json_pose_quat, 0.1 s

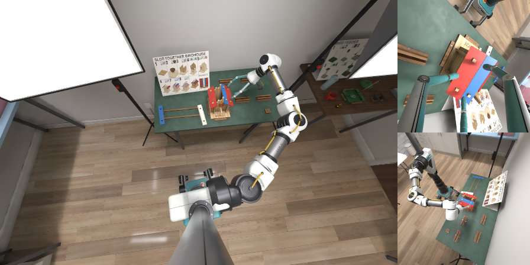R 659 -401 178, 6 56 -83, 11 82 56, 86, tips 0 -21 199, 55 32 206, -54 32 206. Base. Camera 100 -23 997, 35 -7 -93, -21 -98 -1
{"arm": {"position": [0.659, -0.401, 0.178], "rotation": [0.013, 0.061, 0.953, 0.295], "gripper": 0.086, "thumb": [0.000, -0.021, 0.199], "index": [0.055, 0.032, 0.206], "middle": [-0.054, 0.032, 0.206]}, "base": [0.000, 0.000, 0.000]}

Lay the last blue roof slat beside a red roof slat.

{"arm": {"gripper": 0.085, "thumb": [0.000, -0.037, 0.200], "index": [0.047, 0.027, 0.205], "middle": [-0.046, 0.027, 0.205]}}
